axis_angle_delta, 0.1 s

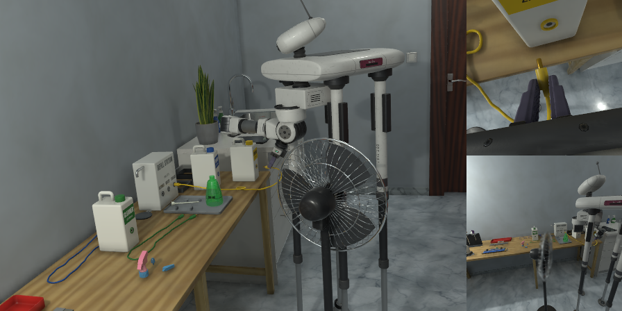R 61 -426 87, 33 -39 -86, -76 -65 -1, 14. Base. Camera 1477 1562 786, -50 -83 -25, -84 53 -9

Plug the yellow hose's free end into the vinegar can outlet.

position: 0.3 -0.3 -0.1; rotation: -0.10 0.98 0.15 0.1; gripper: 0.0
base: 0.0 0.0 0.0
